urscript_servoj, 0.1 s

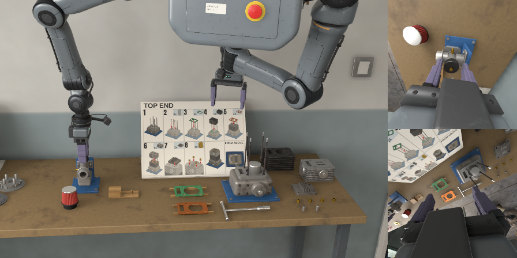R joints 16 -6 -53 89 35 -106 19, 387 66 332, 0 0 -100, 0 -100 0, 94. L joints 16 73 -80 80 -27 -8 -163, 208 550 137, 0 0 -100, 96 29 0, 48. Torso joints 757. Base. Camera -1300 -181 927, 90 20 -38, 23 -97 3
servoj([0.2783, -0.0999, -0.9303, 1.5600, 0.6152, -1.8568, 0.3282]) # right
rq_move(0) # right
servoj([0.2873, 1.2737, -1.3904, 1.3961, -0.4638, -0.1325, -2.8430]) # left
rq_move(125) # left
set_torso([0.757])
set_base([0.000, 0.000, 0.0000])

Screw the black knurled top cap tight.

servoj([0.2875, 1.2742, -1.3922, 1.3958, -0.4643, -0.1319, -2.8493]) # left
set_base([0.000, 0.000, 0.0002])
